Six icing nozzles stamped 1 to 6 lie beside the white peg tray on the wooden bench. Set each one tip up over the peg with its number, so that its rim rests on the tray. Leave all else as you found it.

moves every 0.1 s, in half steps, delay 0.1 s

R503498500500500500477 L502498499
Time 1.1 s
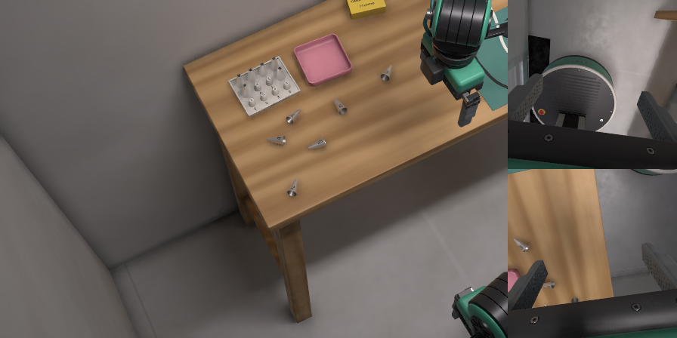C564 R552812425500600499542499409110e578704497 L554815318501600500458500591110e613773248

R484502505500494503500
R455508511498482504471 L503498500
R430516518497478505500
R415520523498482507488
R409522525499486506500e540644524
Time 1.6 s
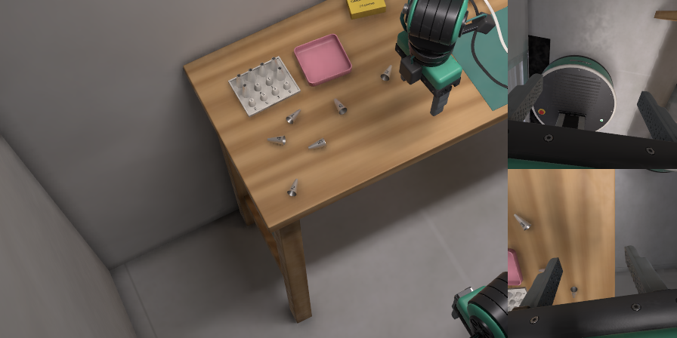C564 R540815428497600497552499415063e579708498 L554815318501600500458500591110e613773249

R409522528498486504489e544666513
R409524525498486504500e525646493
R411528524498488504488e503618475
R410528519498488504500e488596466
R411530521498486504492e480584460
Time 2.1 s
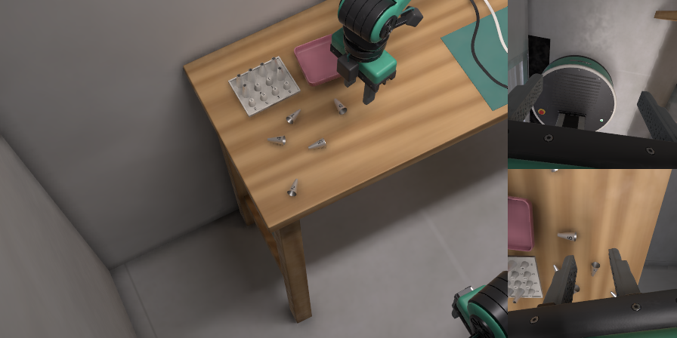C564 R514823435495600494563499422038e586744499 L554815318501600500458500591110e613773248

R412534522499486506500
R412538522499484506500
R427542518498482507500
R449544513498482507500
R472532507498488504500
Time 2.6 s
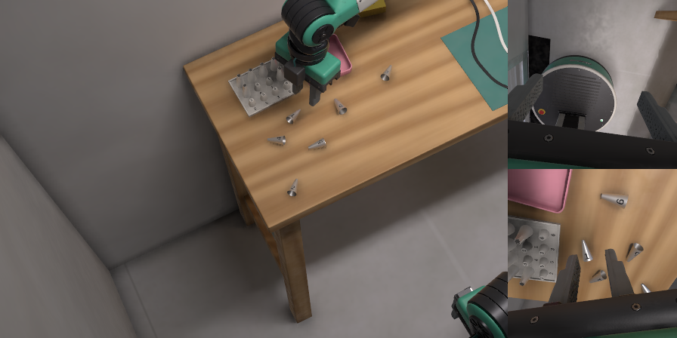C564 R491834441492599490574499433030e579762488 L553815318501600500458500591110e613773248

R491512502
hold
R502496499500500503500
hold
R502498499501500502497
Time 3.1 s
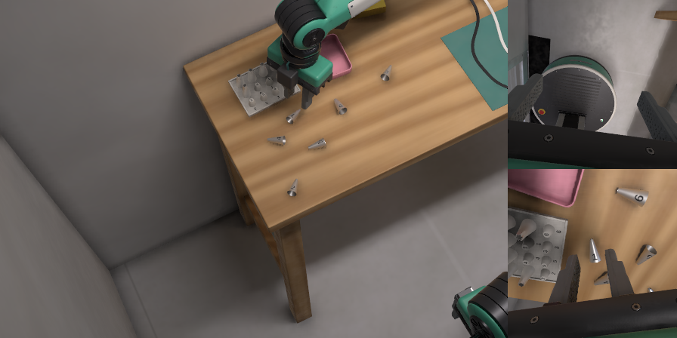C564 R489837441491599489577500436030e578765485 L554815318501600500458500591110e613773248

R502510499
R502528499500500500497
R502536499
R500532497500498500497
R502524499
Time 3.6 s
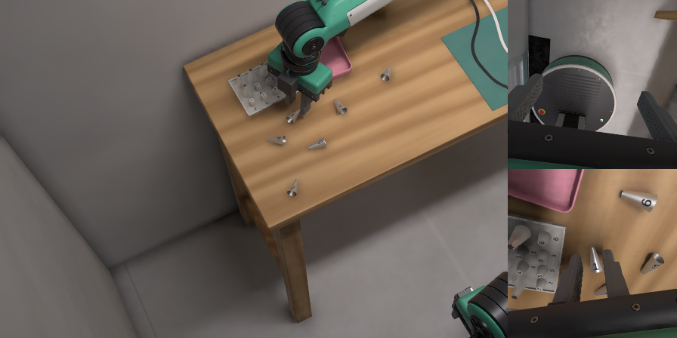C564 R488844441491599489577500436021e578768483 L554815318501600500458500591110e613773248

R504518499501500502500
R504510499
hold
hold
R502496499500500500497
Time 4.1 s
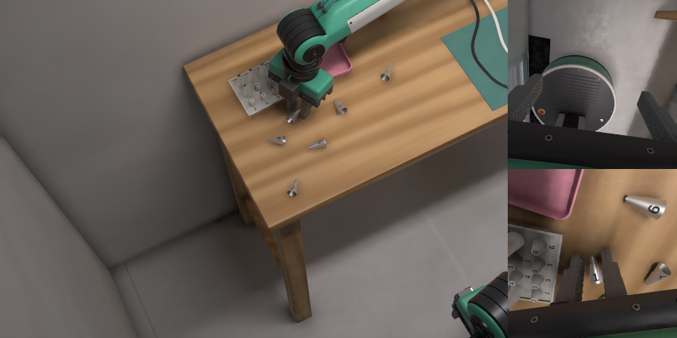C564 R489848441491599490577501436021e578770481 L554815318501600500458500591110e613773248

hold
R502496499500500500497
hold
R503498500500500500497
hold
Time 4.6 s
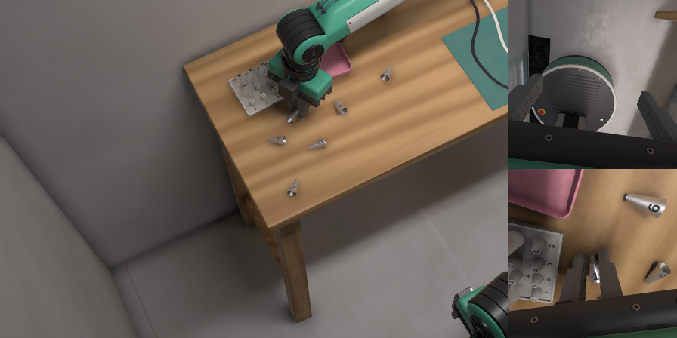C564 R488847441491599490577500437011e577770481 L554815318501600500458500591110e613773248

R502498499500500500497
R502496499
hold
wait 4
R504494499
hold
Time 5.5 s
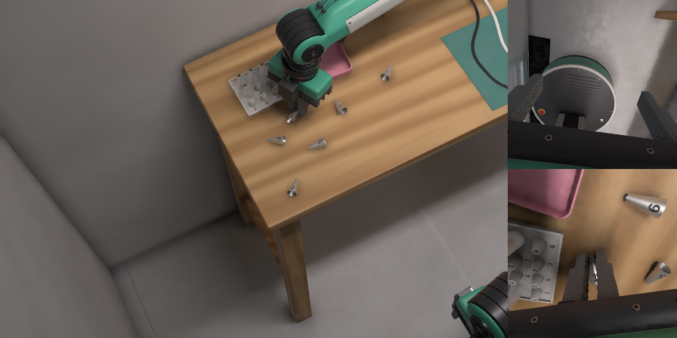C564 R488847441491599490577500437010e577770481 L554815318501600500458500591110e613773248

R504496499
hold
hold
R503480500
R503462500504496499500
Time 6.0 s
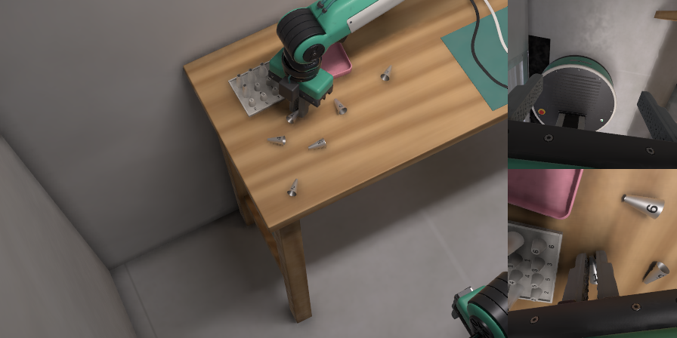C564 R489847441491599490577500437010e578770481 L554815318501600500458500591110e613773248

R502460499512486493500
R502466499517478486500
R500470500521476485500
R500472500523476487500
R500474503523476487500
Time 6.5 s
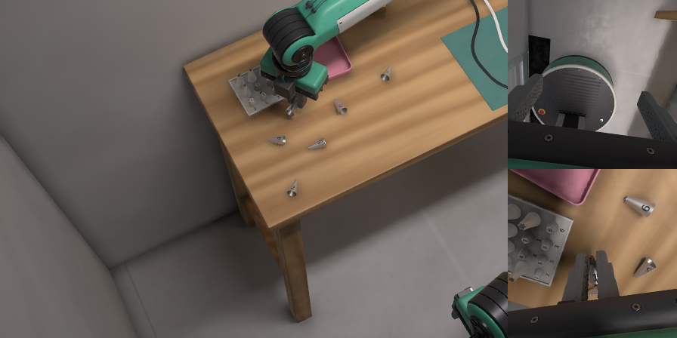C564 R488838441501600503587501450010e572767480 L554815318501600500458500591110e613773248

R498474504524476488500
R497476503524474491500
R497478503524474491500
R498480504525476493500
R497480505526476494500
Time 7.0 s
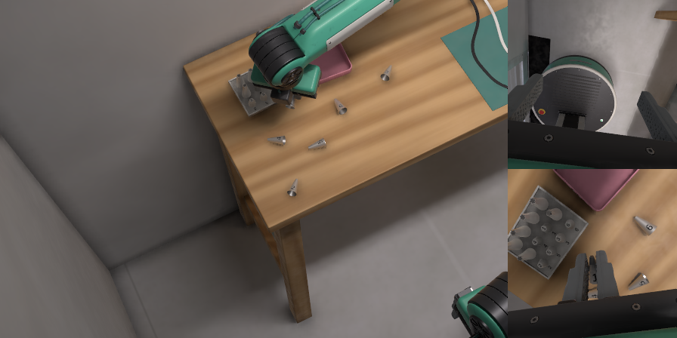C564 R487832442507596526596500473010e565765474 L554815318501600500458500591110e613773248

R497482505526476494500
R497484505526476497500
R497486505524476498500
R494488505524474498500
R495490507527474499500
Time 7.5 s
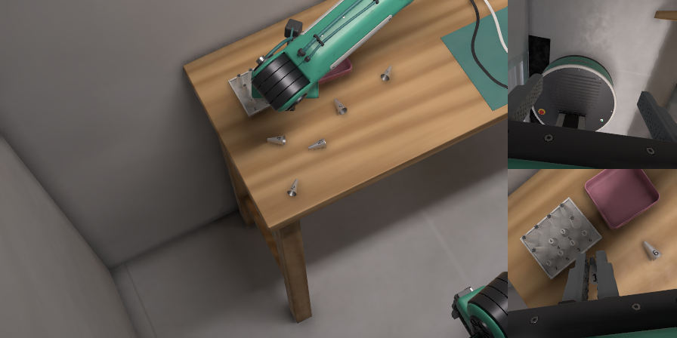C564 R485828444501587550600501496010e560764470 L554815318501600500458500591110e613773248

R495492507527476501500
R495492507525476503500
R495494507527474504500
R495496507525474505500
R495496507525476505500
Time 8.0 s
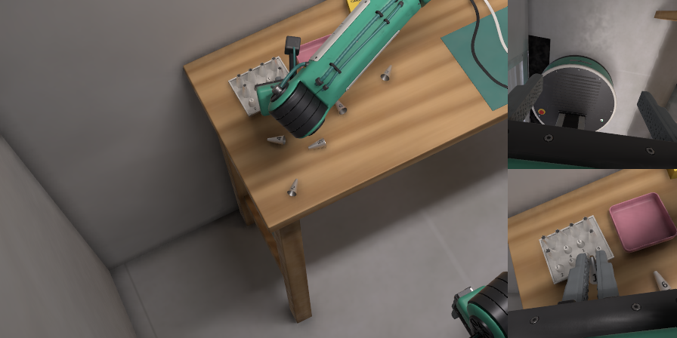C564 R483827446485571569598500521010e559764468 L554815318501600500458500591110e613773248

R495496507525476508500
R495498507525474508500
R496502508523474509500
R496502508523476512500
R496502508523476512500
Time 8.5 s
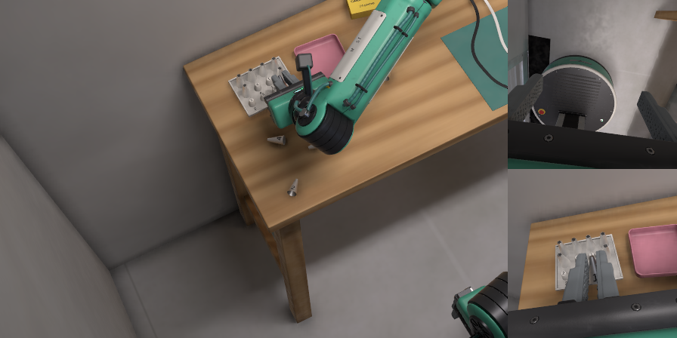C564 R481828448463552577590500543010e560764470 L554815318501600500458500591110e613773248

R497504505522476511500
R500502503513486507500
hold
hold
R488502520504498505500
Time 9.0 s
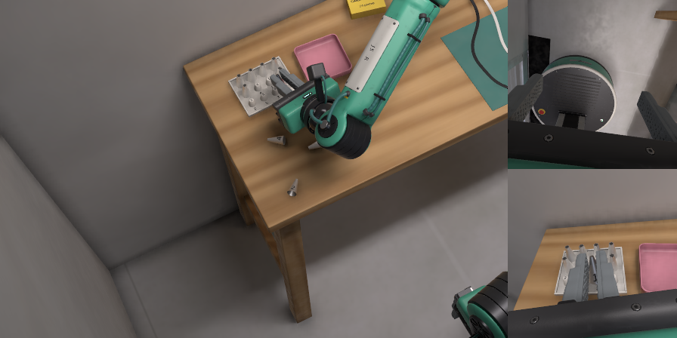C564 R481829449450540577584500555010e561764471 L554815318501600500458500591110e613773248

R474510541508498506500
R473518546509500505500
R478524536509500505500
R488524523508498506500
R495522509507498505500
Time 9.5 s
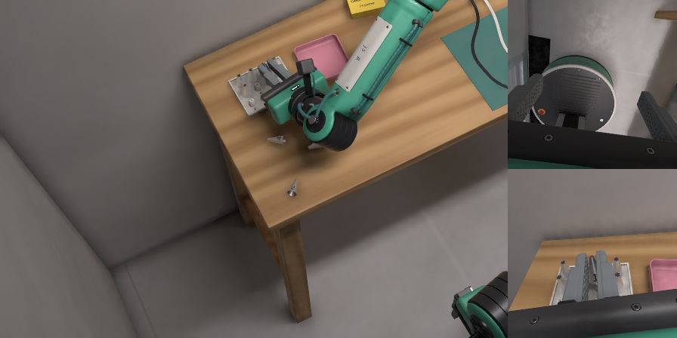C564 R474834459448531579583500555010e561766469 L554815318501600500458500591110e613773249

R501520502
R503518500
R503516497
R503512497
R503508497
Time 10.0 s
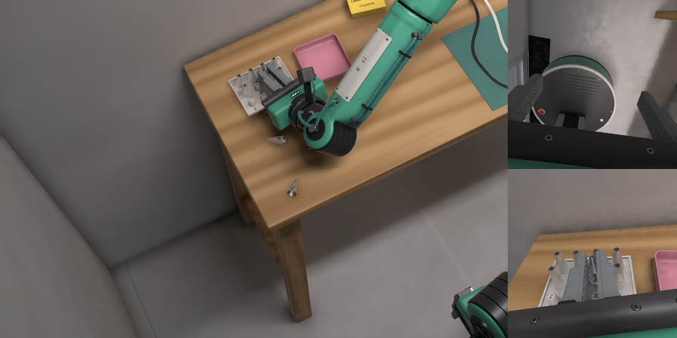C564 R474840460447529580583500556010e561770466 L554815318501600500458500591110e613773248

R503506497
R505506496
R506506495
R505506493
R505506493
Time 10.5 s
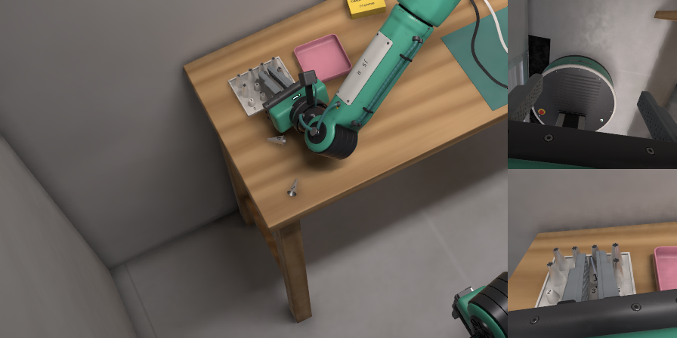C564 R474841459447528580583500556010e561771465 L554815318501600500458500591110e613773249

R505504496
R503500497
hold
hold
R502498499500500500500
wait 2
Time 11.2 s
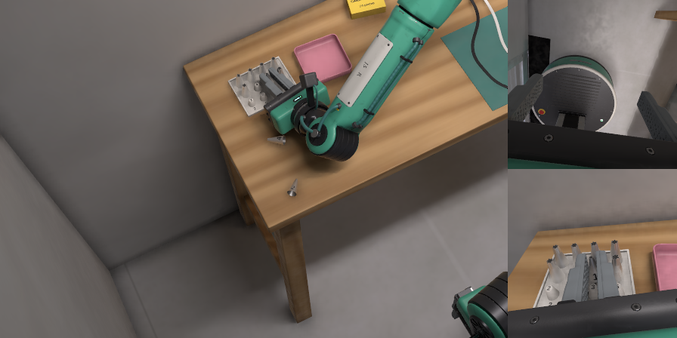C564 R474841458447528580583500555010e561771464 L554815318501600500458500591110e613773249

hold
R503498500500500500503
hold
R503490497497500500500
R506468492496498498500
R507456489492494494500
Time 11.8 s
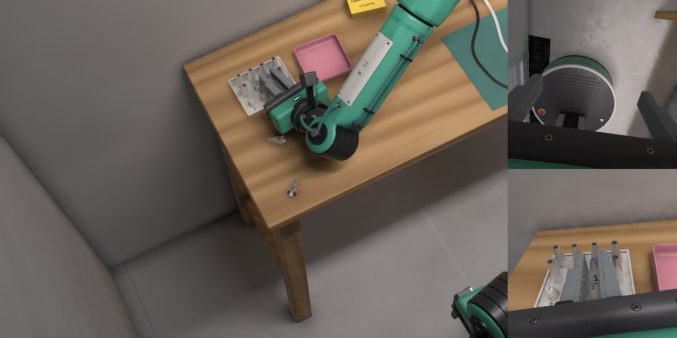C564 R475840458447529579583500556013e561771465 L553815318501600500458500591110e613773249

R507464489483488488500
R503476487476484483504
R503482485474482480500
R504484479474482477503
R503484475475482476500
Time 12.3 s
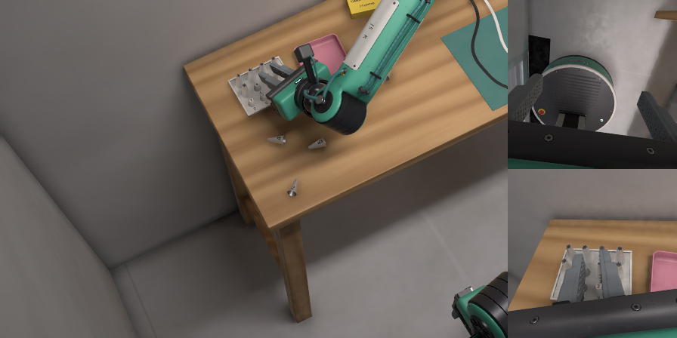C564 R476833454443551564575500566020e564760476 L554815318501600500458500591110e613773248

R502486470475482476500
R500490469477482478500
R502492467478482476503
R501494466479482474500
R501496466480482472500
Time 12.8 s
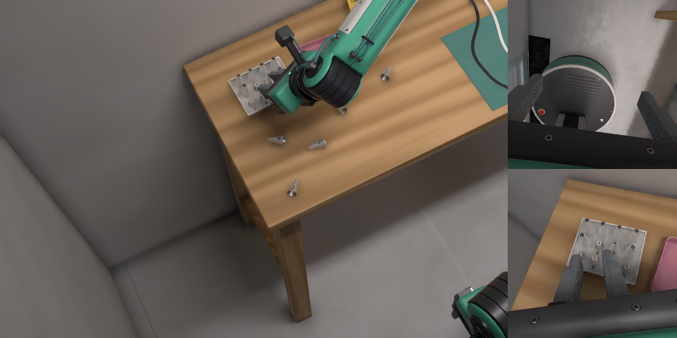C564 R476831446448575541562500578023e566752483 L554815318501600500458500591110e613773248

R501498463480482472500
R503502462480482472504
R501502463482482471500
R502504465484482471500
R502506467484482471500
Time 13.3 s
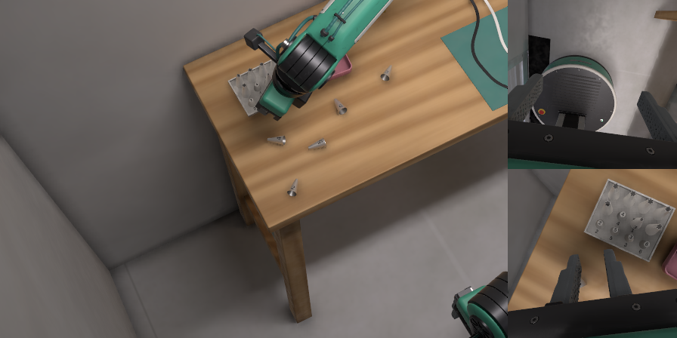C564 R475831436466592518548500588027e564750482 L554815318501600500458500591110e613773248

R503510469486482470503
R501512473486482470500
R503512475488482469500
R502514480489482468500
R502518483490482469500
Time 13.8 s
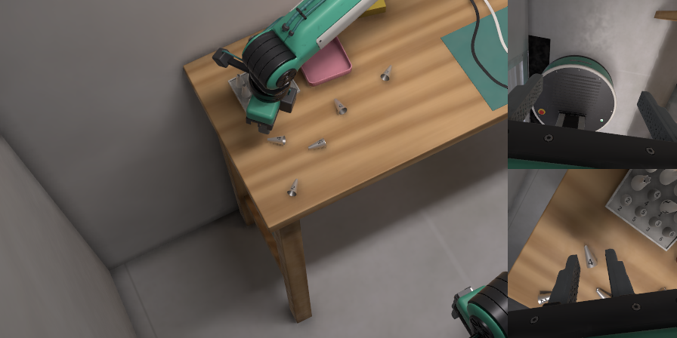C564 R475835428492600502532501595030e558753474 L554815318501600500458500591110e613773248

R503520487492482468500
R505518493494484474500
R502508496497492487500
hold
R503494500500500500500
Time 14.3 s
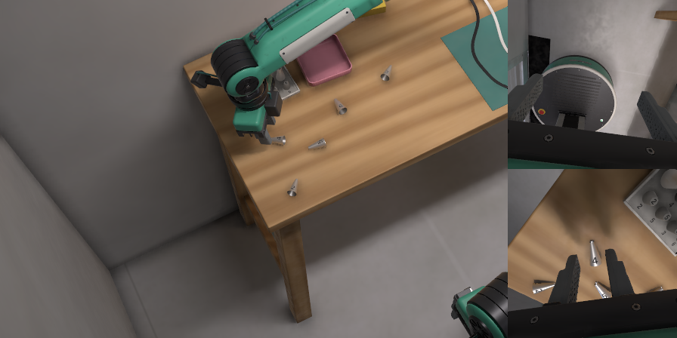C564 R475840426514599497520501598030e551758462 L553815318501600500458500591110e613773248

R504496502
hold
R502506499501500502497
R502524499
R504536499501498502497
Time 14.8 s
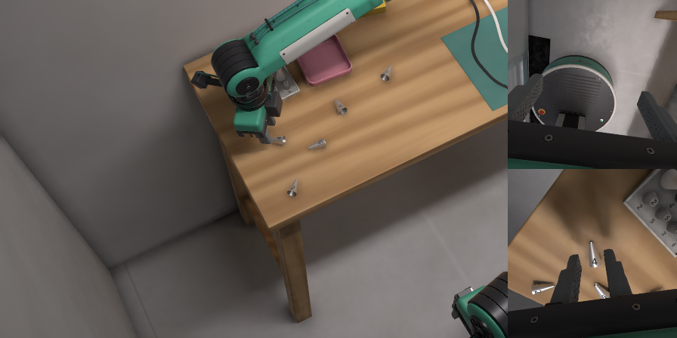C564 R475841426514599497519500598027e551758461 L554815318501600500458500591110e613773248

R504532499
R504522499501500502497
R503508500
hold
hold
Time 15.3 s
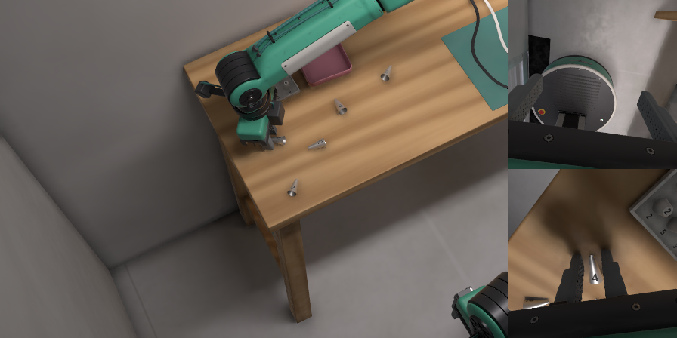C564 R475848427513599498519500598021e551762458 L554815318501600500458500591110e613773248

R502496499500500500497
hold
R504496499500500500497
R504496499
R503496500500500500497
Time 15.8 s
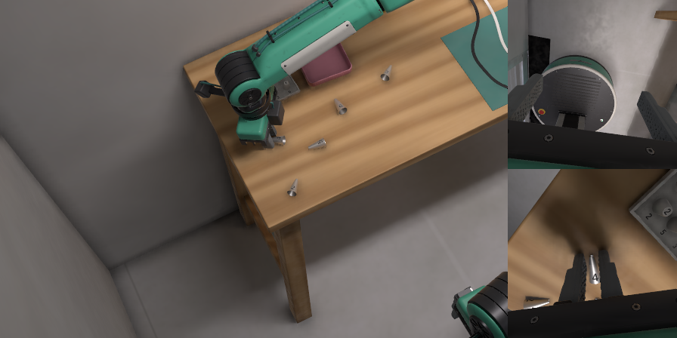C564 R475848426514599498519500598015e551761458 L554815318501600500458500591110e613773248

hold
R502498499500500500497
hold
hold
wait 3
R504478499501502504500
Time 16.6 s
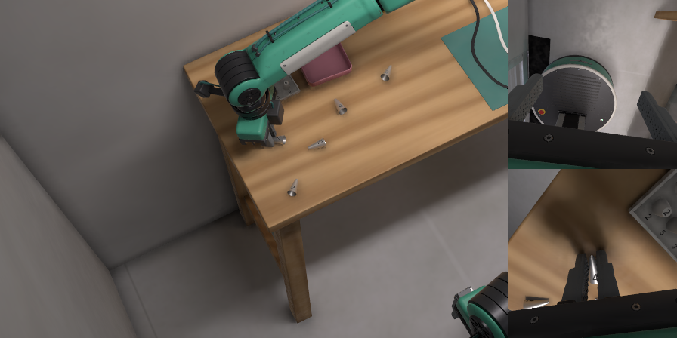C564 R475848427514599497519500598010e550762458 L554815318501600500458500591110e613773248

R504460499502504509500
R503456503504508517500e513472541
R504460505507514528500
R505464509508518532500
R506468511508516532500
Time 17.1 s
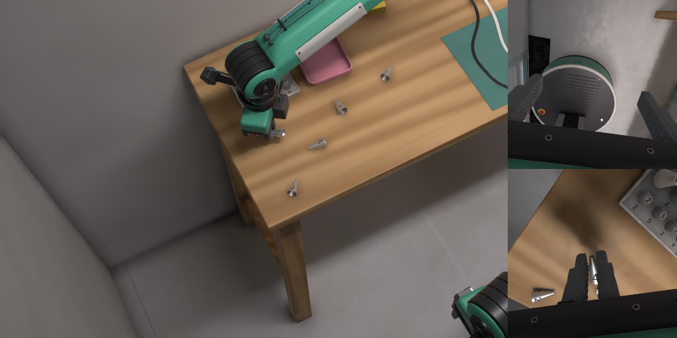C564 R475840427500600501525499597010e554756468 L554815318501600500458500591110e613773248

R504470515510516531500
R504472517512518531500
R505478519512518531500
R505480519512516531500
R506482523514516530500
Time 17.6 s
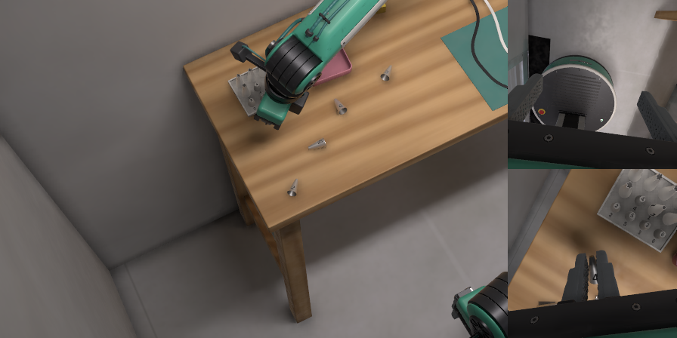C564 R476832431472595513541500591010e561750479 L554815318501600500458500591110e613773248

R506484523517516530500
R506488523518518529500
R505490525518518529500
R503492523518516529500
R503494523520516528500
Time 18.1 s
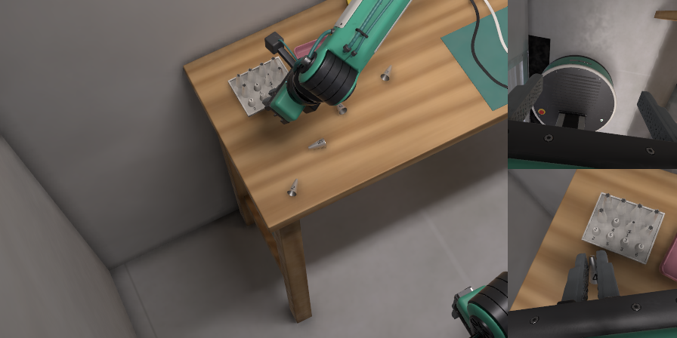C564 R477829438451581533556500583010e565750483 L554815318501600500458500591110e613773248

R503496523521518526500
R502498522523518525500
R502502519523516525500
R501502517523516525500
R499504514525518524500
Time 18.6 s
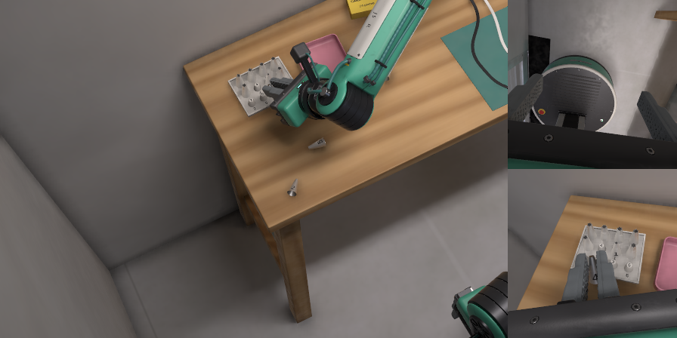C564 R477829445440558555568500573010e564757479 L554815318501600500458500591110e613773248

R498506510523516522500
R501504504514510514500
R503498500
hold
hold
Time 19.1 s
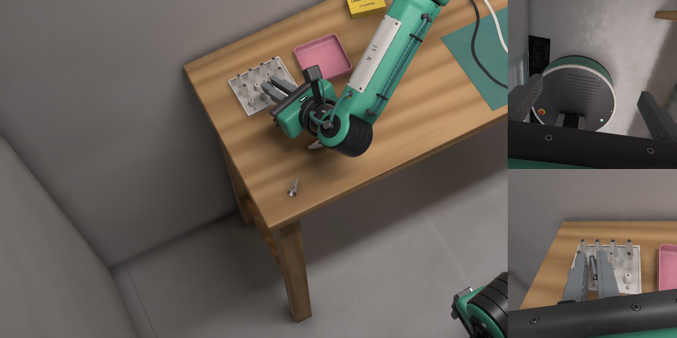C564 R476831447440539570576501565010e562764472 L553815318501600500458500591110e613773248

R487500519504500502500
R471506537509500505500
R466512541511500507500
R471516534508500506500
R484518521507500505500
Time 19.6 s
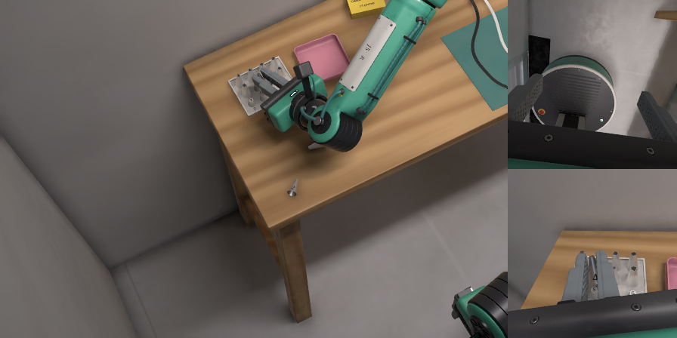C564 R471833453439534572576500565010e561765470 L554815318501600500458500591110e613773248

R496520508505498503500
R501520502
R503516500501500502500
R503514497
R503512497
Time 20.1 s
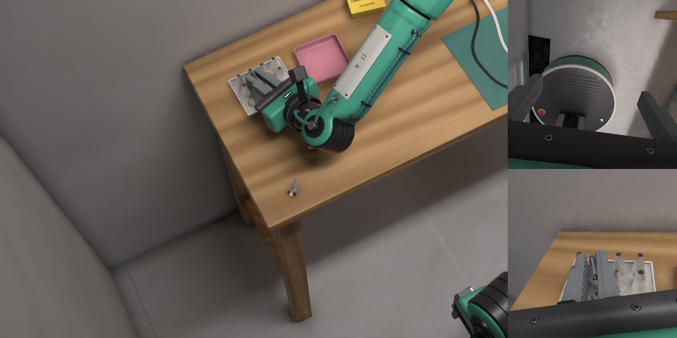C564 R468839456438529573576499565010e561769466 L554815318501600500458500591110e613773248

R504508499
R504504499
R503504497
R505504496
R506506495
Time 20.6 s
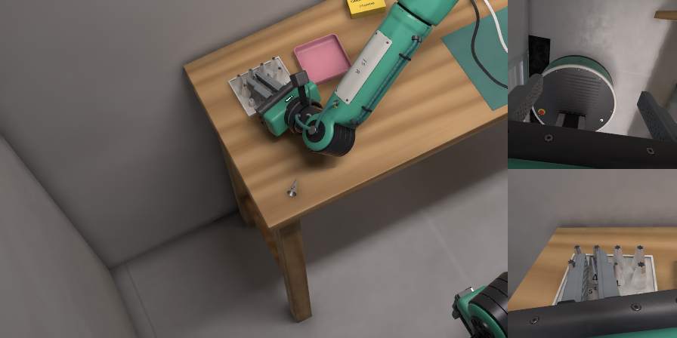C564 R468841456438528573576499565011e561771465 L554815318501600500458500591110e613773248

R506506495
R505502496
hold
hold
hold
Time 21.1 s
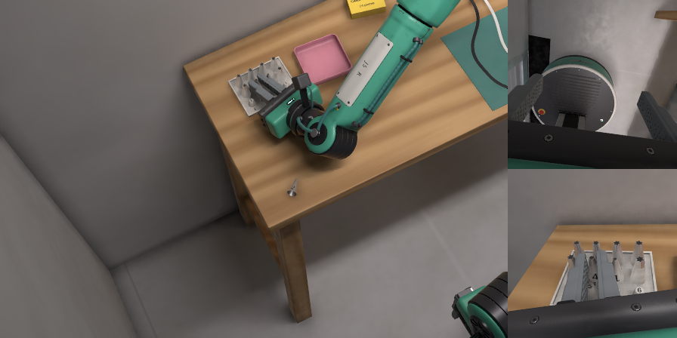C564 R469841455438529573576499565011e561771465 L554815318501600500458500591110e613773249

R502496499500500500500
hold
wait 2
R503498500500500500504
hold
R503490497
